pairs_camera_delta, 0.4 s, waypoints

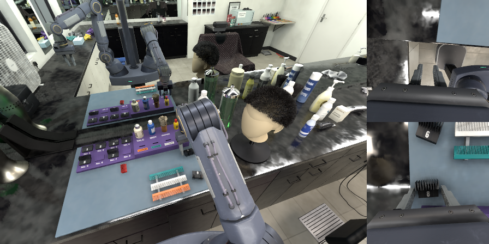R 28 150 809, 10 88 47, -93 25 -28, 64. L -485 276 350, 0 74 67, 96 -19 21, 25. Base. Camera 683, 0 -74 -67

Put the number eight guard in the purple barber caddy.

R: position x=+0 y=+0 z=+0 grip=-18 | L: position x=+0 y=+0 z=+0 | base forward=+0 left=+0 turn_left=+0.0
